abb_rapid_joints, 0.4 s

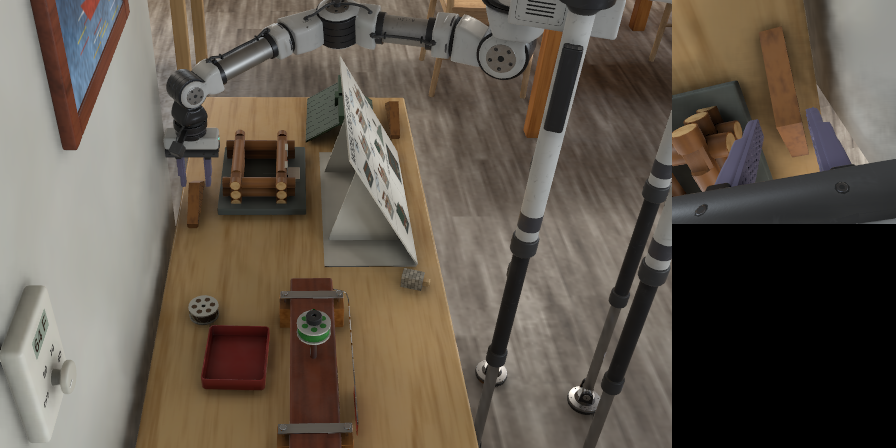R joints 3 91 -104 60 98 -79 -55, 829 288 71, 0 1 -100, 94 35 0, 42. Torso joints 680. Base. Camera 118 1547 1094, 23 -75 -63, -95 -32 3
MoveAbsJ [3.3,91.1,-103.6,60.0,98.3,-78.5,-55.0], vmax, fine, tool0;
g_MoveTo 42.3;
Set_torso [680.5];
Set_base [0.0,0.0,0.0];

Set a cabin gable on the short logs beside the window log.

MoveAbsJ [3.0,89.6,-103.9,59.4,97.2,-77.6,-55.1], vmax, fine, tool0;
Set_base [0.0,0.3,0.0];
